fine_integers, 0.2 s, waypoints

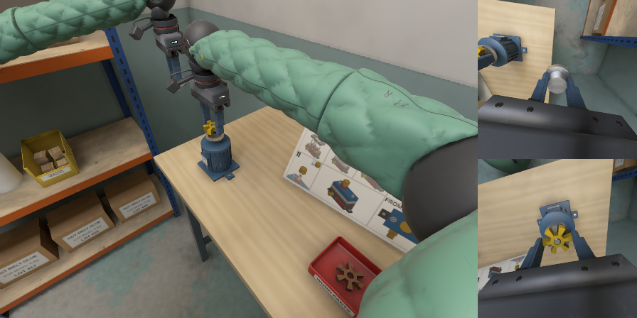R 579 418 162, 0 0 -100, -12 99 0, 54. L 559 619 236, 0 0 -100, 0 100 0, 33. Camera 378 -70 520, 36 63 -68, 86 -51 -2
57931,41814,16219,1936,-31348,-15,5394,55934,61870,23629,-26,-31414,-12,3266

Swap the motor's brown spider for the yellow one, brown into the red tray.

57899,41756,15347,1938,-31343,-17,4887,55939,61859,23681,-28,-31415,-8,0
